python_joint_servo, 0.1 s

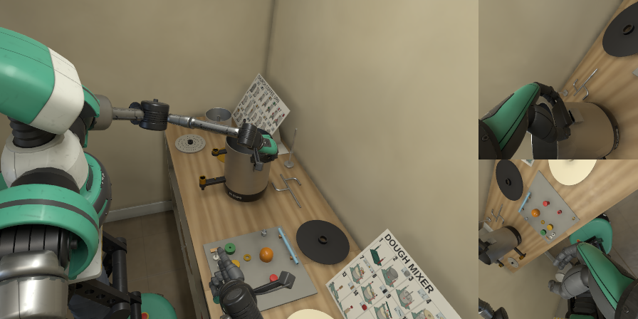R joints -11 75 3 119 -63 69 -83, 349 -196 355, -9 99 -11, 19 -9 -98, 30, tips 15 24 125, 24 69 125, 6 69 125, -10 40 66, -22 39 60. L joints 62 30 -64 76 21 -82 34, 620 231 271, -3 46 -89, -100 -4 1, 51, tips 15 -12 125, 24 -78 125, 6 -78 125, -10 -42 56, -22 -42 51. Torso joints 415. Base. Camera 215 -615 1034, 27 72 -64, 95 -30 6
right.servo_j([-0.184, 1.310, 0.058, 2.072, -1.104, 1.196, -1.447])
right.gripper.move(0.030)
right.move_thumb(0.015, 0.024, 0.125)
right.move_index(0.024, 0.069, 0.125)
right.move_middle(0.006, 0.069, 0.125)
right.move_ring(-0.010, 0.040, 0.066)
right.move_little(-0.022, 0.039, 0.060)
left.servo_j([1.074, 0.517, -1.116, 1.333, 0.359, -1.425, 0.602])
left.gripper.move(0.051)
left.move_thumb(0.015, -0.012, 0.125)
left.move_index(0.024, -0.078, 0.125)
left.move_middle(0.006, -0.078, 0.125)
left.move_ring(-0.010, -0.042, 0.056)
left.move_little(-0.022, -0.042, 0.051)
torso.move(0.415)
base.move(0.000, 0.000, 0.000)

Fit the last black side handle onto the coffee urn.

right.servo_j([-0.183, 1.309, 0.057, 2.071, -1.103, 1.196, -1.447])
right.move_ring(-0.010, 0.040, 0.065)
right.move_little(-0.021, 0.039, 0.060)
left.servo_j([1.075, 0.488, -1.122, 1.276, 0.358, -1.409, 0.590])
left.gripper.move(0.036)
left.move_thumb(0.016, -0.033, 0.122)
left.move_index(0.023, -0.067, 0.124)
left.move_middle(0.006, -0.066, 0.123)
left.move_ring(-0.011, -0.042, 0.057)
left.move_little(-0.021, -0.041, 0.051)
